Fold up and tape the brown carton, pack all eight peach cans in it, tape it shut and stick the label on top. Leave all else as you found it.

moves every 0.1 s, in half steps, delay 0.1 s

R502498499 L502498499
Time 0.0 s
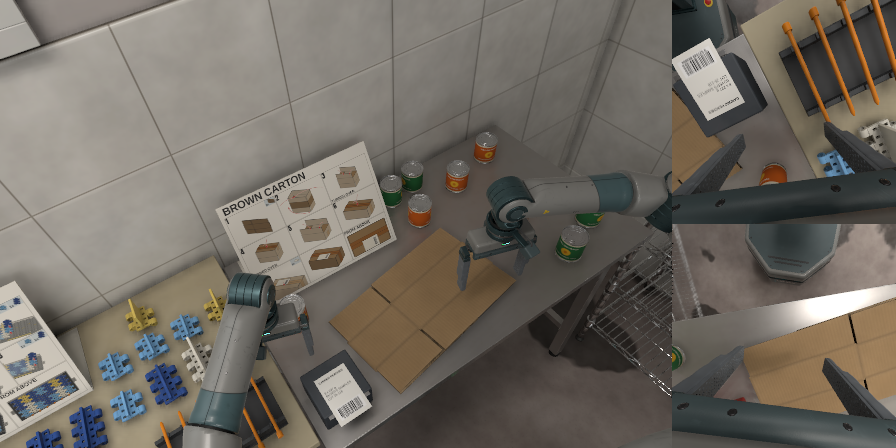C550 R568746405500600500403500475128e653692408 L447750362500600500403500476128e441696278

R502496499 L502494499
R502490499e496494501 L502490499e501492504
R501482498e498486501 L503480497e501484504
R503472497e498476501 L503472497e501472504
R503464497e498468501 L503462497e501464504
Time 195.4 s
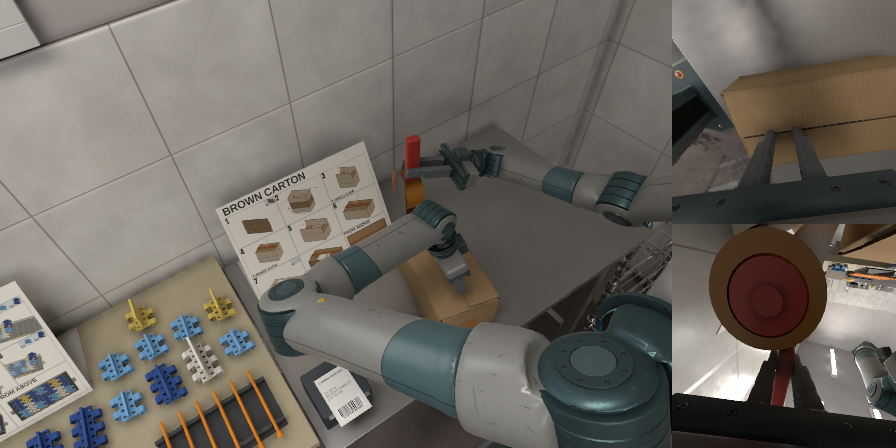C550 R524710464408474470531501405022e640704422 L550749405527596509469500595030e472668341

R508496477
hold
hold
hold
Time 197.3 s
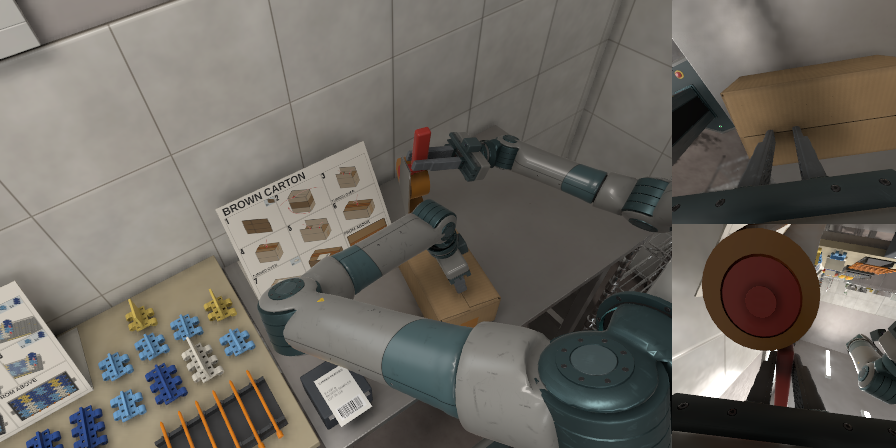C550 R527696453408474469530508405024e655709418 L551749405527596509469500595030e472668341

R528504412496498499500
R527500414496498501500
R524500419496498501500
R522504426496498501500
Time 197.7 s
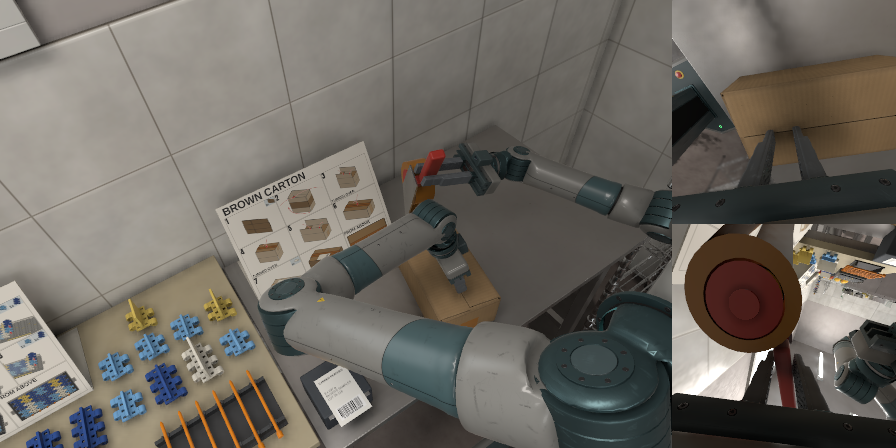C550 R531695441409474467530514406029e663713412 L551749405527596509469500595030e472668341

R522510436500500500500e536516472
R521512445504500501500 L495496497501500496500
R517512448509500502500 L484480494502500491500
R516512452511498501500 L455464487503500489500
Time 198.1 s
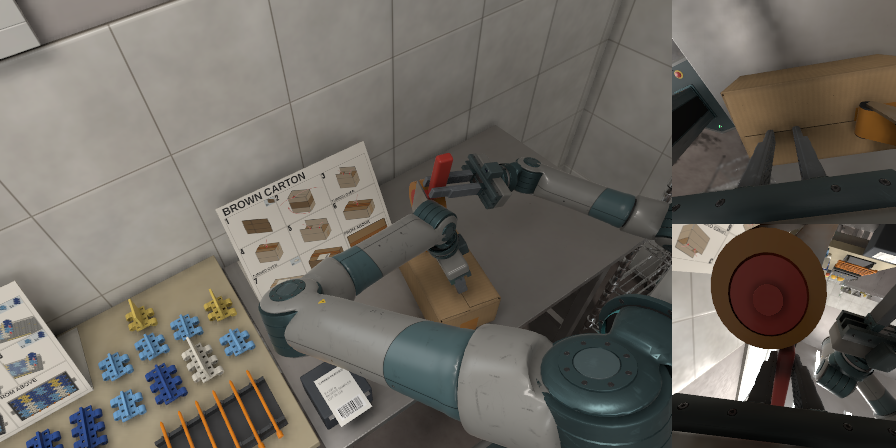C550 R535695431410473467530516406022e669715407 L551749405528595509469500595030e471668340

R513512457511498501500 L419448476e443454434
R513512461508498500500 L391440465e435442420
R511512464508500500500 L377438458e435436412
R512514460508500500500 L386444460e445442417
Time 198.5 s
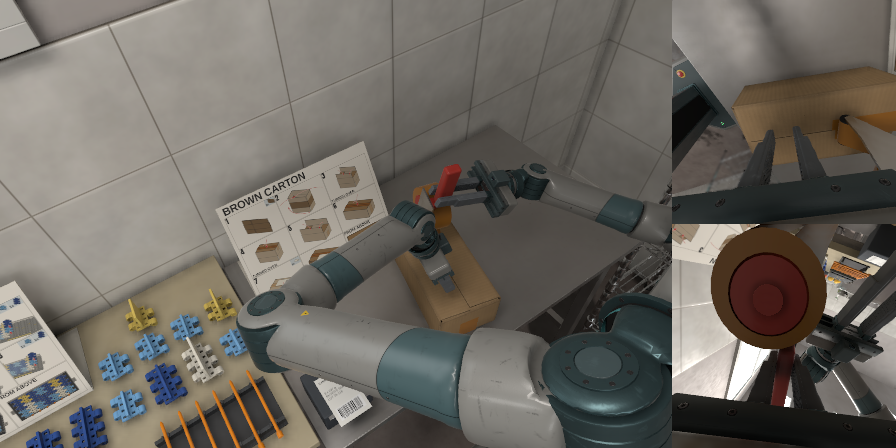C550 R537695424410474464530523407022e671716405 L538741401532594511469500595030e461660328

R516516452511500501500 L406454467e459454432
R521518441513500503500 L436468478
R527522429516500504500 L465482486
R530526418516500504500e533516454
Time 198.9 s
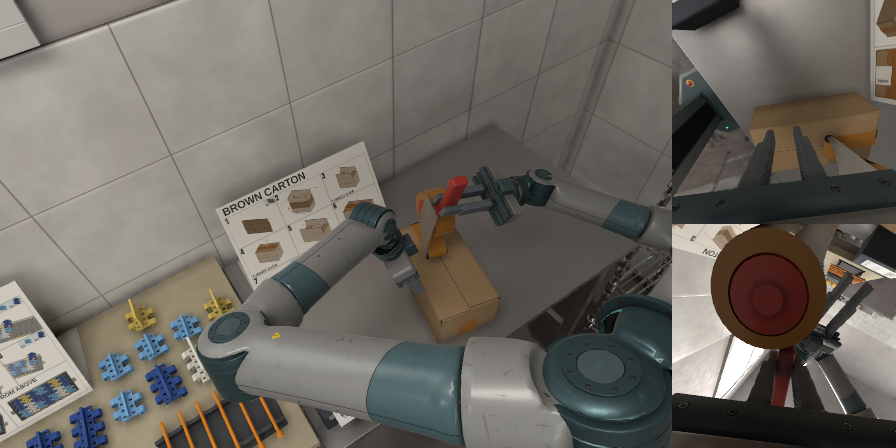C550 R539695417411475463529532410022e675718400 L523734396533594511469500595030e456654318

R530528411516498504500e537516451
R532530409516498504500e539514450
R532532409515498502500e538514449
R532532409513498503500e538512447
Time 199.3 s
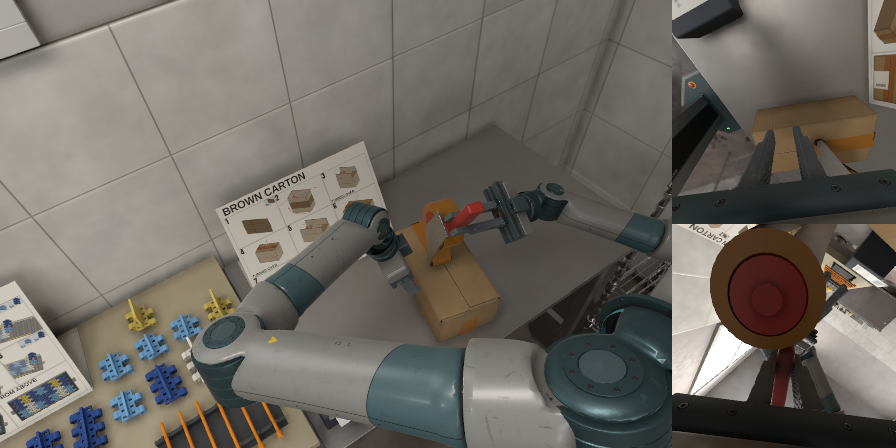C550 R543697403412476459527546415022e680720393 L522733396533594511469500595030e456654318

R532532411513498501500e539510446 L502498499
R532530411511498501500e538508447
R532530411511500501500e538508447
R532528409511500503500e538506447
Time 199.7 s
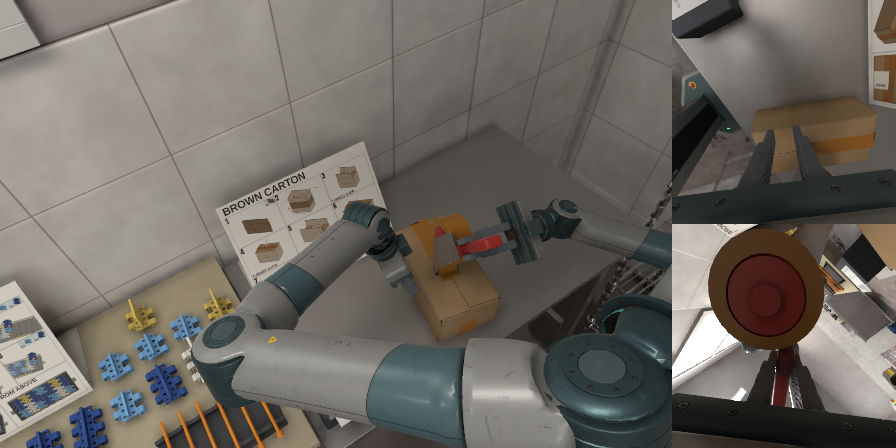C550 R548700389413478456525557422022e686722385 L522733396533594511469500595030e456653318

R532528409511500503500
R532526409511498503500
R532526409513498503500
R532524409513498503500
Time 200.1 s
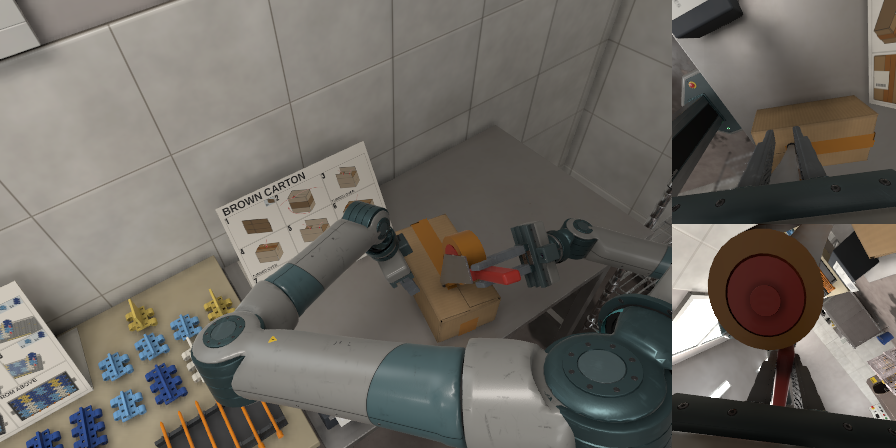C550 R552703377413480455522566428022e691722378 L522733396533594511469500595030e456654318

R530522409513498503500
R531520413513498503500e533496452
R528520418513498503500e530496457
R526520427513500503500e529494459
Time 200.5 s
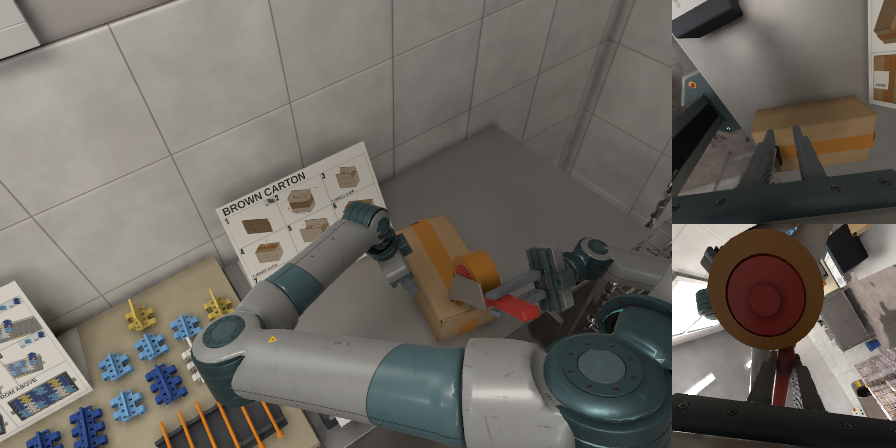C550 R557707361414482452521574436022e697722368 L522733396533594511469500595030e456653318

R524520434511500503500e524496458
R521518439509500504500e521496461
R519518445507498502500
R515520457504498501500
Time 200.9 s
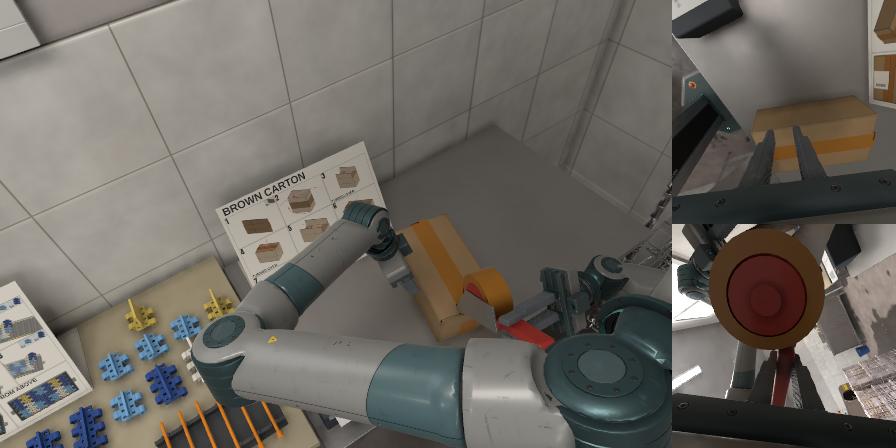C550 R561710350414484451518580443022e701721361 L522733396533594511469500595030e456654318

R511526470
R505524488505500503500
R498524507
R494522522
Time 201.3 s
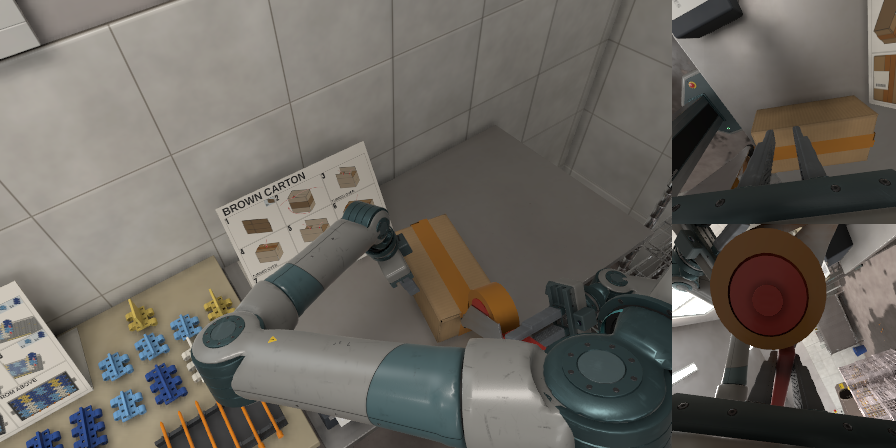C550 R562714346415485450519580443022e702721358 L522733396533594511469500595030e456654318

R493524527
R494530522500500500500
R495538520500502500500
R496534516
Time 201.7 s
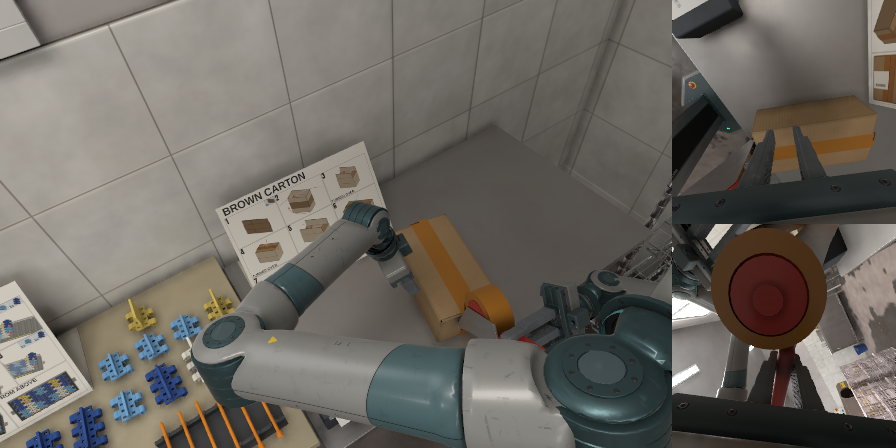C550 R561719349415484450520578441022e699722358 L522733396533594511469500595030e456654318

R499524511
R500510508
hold
hold
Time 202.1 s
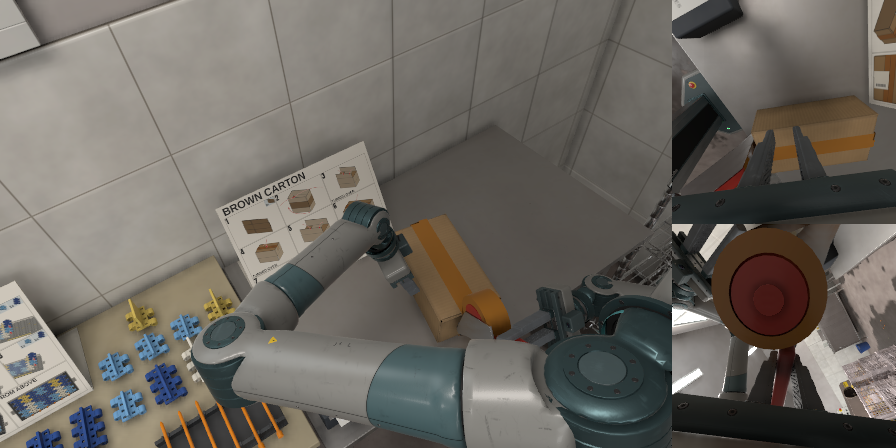C550 R561723350415483450521577439022e698723357 L522733396533594511469500595030e456654318

R495486522498502501500
R489472538486502495500
R485460552475502492500
R484456550473502493500e493500535
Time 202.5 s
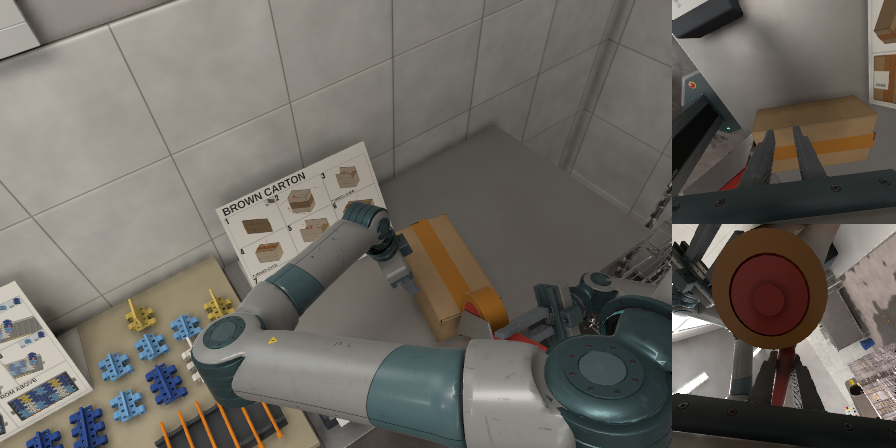C550 R559720354414482452523569432022e698723360 L522733396533594511469500595030e456654318

R494458522476502494500e503496518
R503454495480504495500e513494503
R506432484484502496500e520490505
R505408488482500496500e519488526
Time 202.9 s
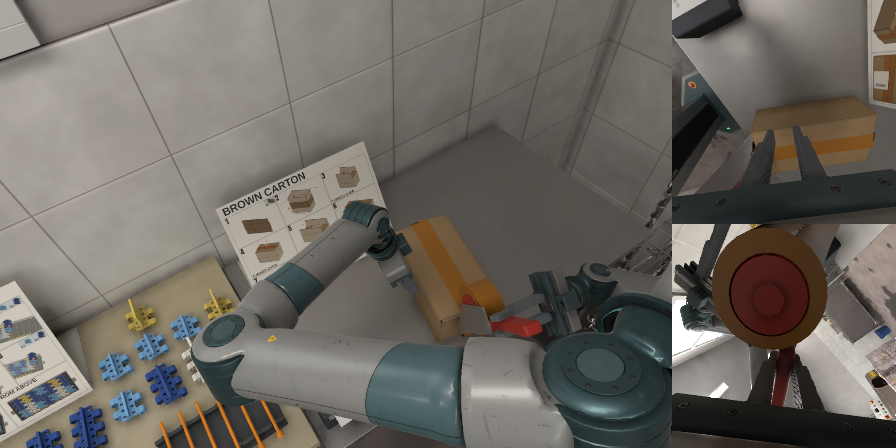C550 R558713356413479456525558423022e699722362 L522733396533594511469500595030e456654318

R502392499485500498500e511486551
R500396506487500497500e507488558
R502424506e503492543
R502456501496500501500e500498523
